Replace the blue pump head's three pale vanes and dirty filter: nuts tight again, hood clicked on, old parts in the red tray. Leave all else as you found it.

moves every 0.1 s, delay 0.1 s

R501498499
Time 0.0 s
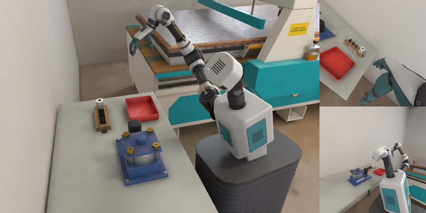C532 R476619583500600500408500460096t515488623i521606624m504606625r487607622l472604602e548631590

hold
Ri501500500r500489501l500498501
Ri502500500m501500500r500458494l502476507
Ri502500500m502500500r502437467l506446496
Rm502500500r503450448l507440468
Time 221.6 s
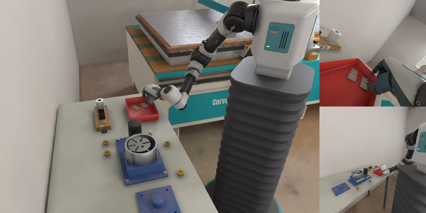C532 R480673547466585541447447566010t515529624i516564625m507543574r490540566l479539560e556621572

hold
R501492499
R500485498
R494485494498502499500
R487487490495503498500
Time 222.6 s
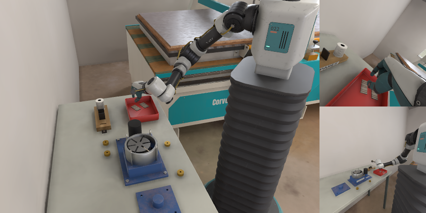C532 R464665536474593527453463580005t515532624i516562624m507543574r490540566l479539559e540616566

R453491468484508499500t500503499i500498500m500500499r500500499l500500499
R455493469484508500500t500504499i500497500m500500497r500500497l501500498
R456495470485508500500r500500497l501501497
R461497473487508501500m500500497r500500497
R468500477489506502500t500496501i500503501m500500504r500500503l500500503
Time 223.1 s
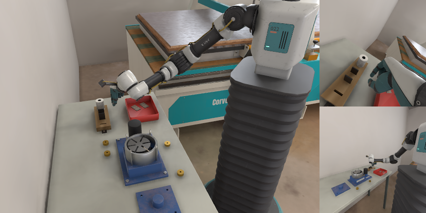C532 R439662519479598503466490594000t515538622i516558624m506544570r490540562l479540556e526618542

R478502484492504502500t500500501i500499500m500500503r500500502l500499502
R487503490494503501500t500497501i500502501m500500504r500500503l500499503
R494502495t500503499i500497499m500500499r500501500l500500499
R498500498t500497501i500502501m500500501r500500502l500500501
hold
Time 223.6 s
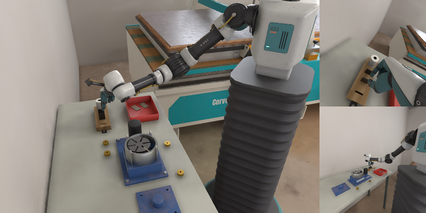C532 R429664512477597493472500596000t515536623i516558624m507543573r490540565l479539558e521616526

hold
hold
Rt500499500i499501500
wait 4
R503497502
hold
hold
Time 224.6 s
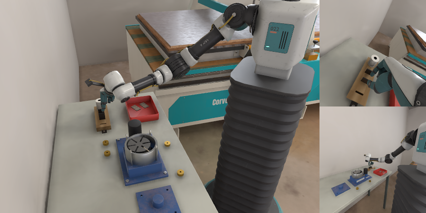C532 R429663512477597494472500596004t515533624i515561625m507543574r490540566l479539560e521616526

hold
R497503499
R494507499
R493509499
R493508499
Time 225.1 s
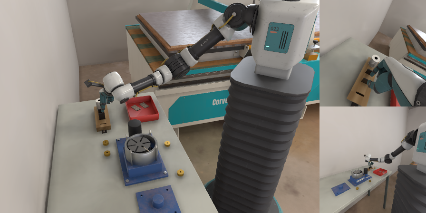C532 R427666512477597494472500596004t515533624i515561625m507543574r490540566l479539560e520615522

R497508499
R501508499
R502507500
R502506500t500505500i501496500
R502503500500501501500
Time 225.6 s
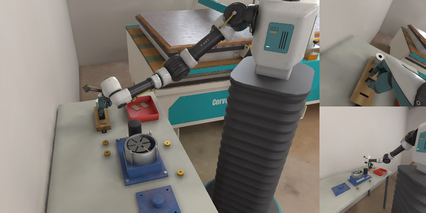C532 R426671511477597494472500596004t515533624i515561625m507543574r490540566l479539560e520615518

R501500500i501495500
Rt500504500i500495500
Rt500504500i500496500
Rt500504500i501495500
Rt500503499i501496499r500500499
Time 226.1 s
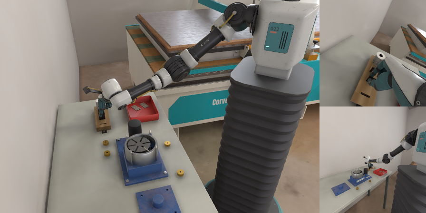C532 R425672511476597494473500596000t515538625i516555626m507543574r490540566l479539560e520614517

R502497501t500506497i501492496m500500497r500500497l501500498
R502491501
R502483500t501511497i501491497m500500497r500500497l501500497
R502479500m500500497r500500497
R503479499m500500497r500500497l500500497
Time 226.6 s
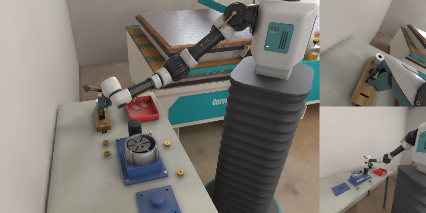C532 R426669512476597494473500596000t515539624i516554626m507544571r490540563l479539557e520615519

R507480495500499500500
R513480488500496500500m500500497r500500497l500501498
R521476479500492500500
R528471472500488500500
R533469466500482500500m500501498r499501499l500501499
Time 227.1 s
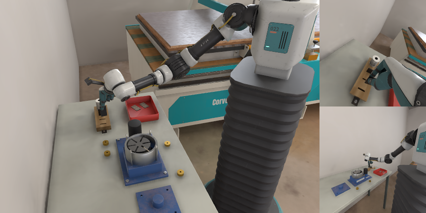C532 R431659506477597492467499595000t515540625i516554626m507544567r491540559l479540554e522616526

R536469463500476499500
R534474464500472499500
R531478466500470500500r500502499l500501499
R526485473499473500500
R521489478499477499500
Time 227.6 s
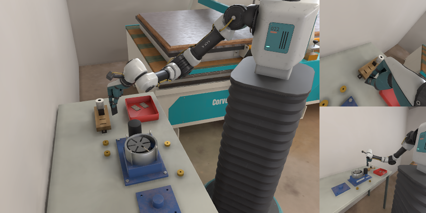C532 R448644488482597484430499572000t515540625i516554626m507545565r490541558l478541553e527620536

R519491479500477499500
R519491478500475500500
R520493478499473500500
R521494477499471500500
R521495477500470500500
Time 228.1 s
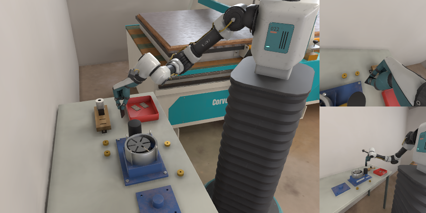C532 R459640476492597477405500532000t515540625i516554626m507545565r490542557l478542552e527618546

R520496477500470500500
R519496477499468500500
R519497477499466500500
R520498477499465500500
R520499475499463500500
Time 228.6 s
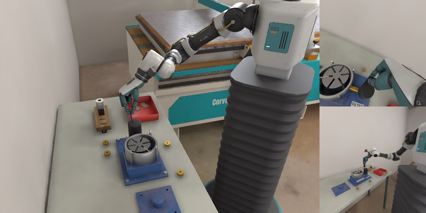C532 R471639464506597476403499474000t515540625i516554626m507545565r490542557l478542552e524609555

R520499475499461500500
R519499475500460500500
R518499476500460500500
R518500477499460500500
R517502478499460500500
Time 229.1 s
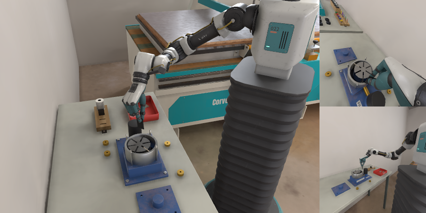C532 R482639452520597486444499417000t515540625i516554626m507545565r490542557l478542552e521608550

R517503479499461500500
R516503481499463500500
R515502483500466500500
R511501488500475500500
R508501493500484500500
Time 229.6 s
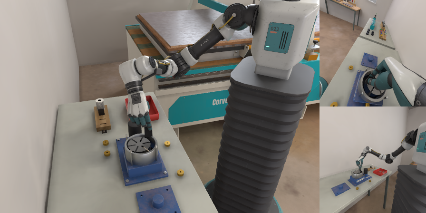C532 R490641442525597501511498401000t515540625i516554626m507545565r490542557l478542552e522616525

R504500498500491500500
R502499500
hold
hold
Rt503509498
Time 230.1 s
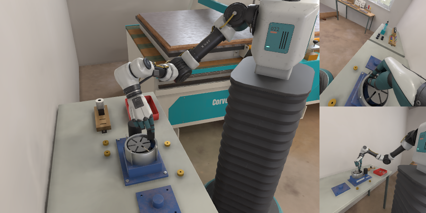C532 R492642440525597505527498404000t515540625i516554626m507545565r490542557l478542552e522616518

hold
hold
R502498500
hold
hold
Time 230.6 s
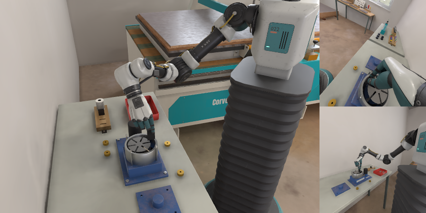C532 R492642440525597505527498404000t515540625i516554626m507545565r490542557l478542552e522617518

R500501500497502500500
R498504500495504500500
R498505501
R500505501
R502505500
